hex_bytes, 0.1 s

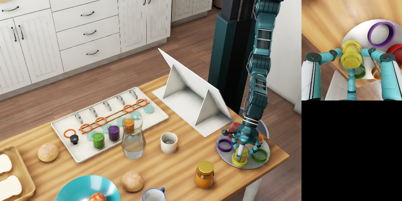R 390 1092 945, 0 100 0, 49 0 87, 54, tips 0 -36 152, 30 17 152, -30 17 152. Base. Camera 1155, 0 65 76, 100 0 0

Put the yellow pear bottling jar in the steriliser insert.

8007FF7728008008009F28007EB7FF81380B8047ED80B804800800800
